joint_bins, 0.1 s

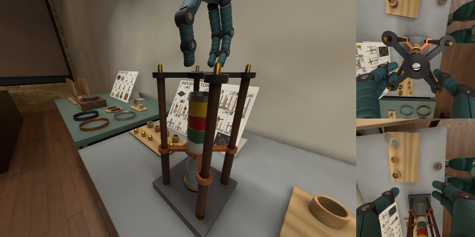R joints 104 55 -73 110 -74 92 80, 399 -99 1064, 1 -1 -100, -100 4 -1, 68, tips 0 -43 145, 12 42 147, -12 42 146. L joints 109 73 -79 115 -69 90 -116, 393 198 1091, 1 1 -100, -100 2 -1, 73, tips 0 46 145, 12 -44 147, -12 -44 147. Torso joints 482. Base. Head 43 23. Camera 176 63 1073, 67 63 -39, 68 -73 0

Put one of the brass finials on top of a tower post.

128 128 128 128 128 128 128 138 128 128 128 128 128 128 128 128 128 128 136 128 123 129 133 130 101 128 126 128 128 129 128 128 129 128 128 128 128 128 128 128
